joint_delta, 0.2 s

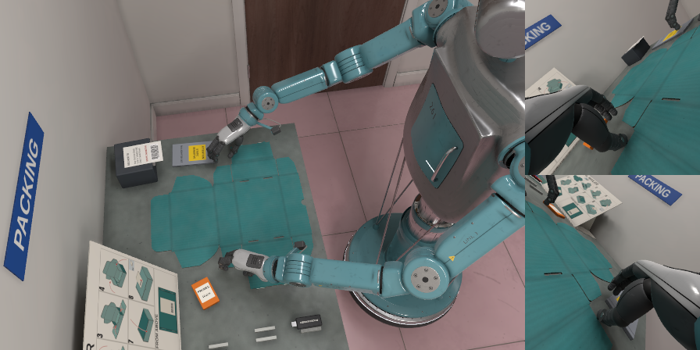R joints 41 20 -30 55 59 -26 -32, 658 -212 27, 34 15 -93, 84 39 37, 41, tips 15 19 124, 21 75 125, 4 75 125. L joints 48 21 -52 53 56 -18 -11, 662 160 25, 34 -16 -93, -83 40 -38, 40, tips 15 -20 124, 21 -75 125, 4 -75 125. Torso joints 369. Base. Camera 647 649 1211, -7 -55 -84, -99 16 -2

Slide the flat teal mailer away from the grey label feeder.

R417535521638402477610501t500499499i500500500m500501500 L413538564642345452618501t500502500i500500500m500500500 B500500500
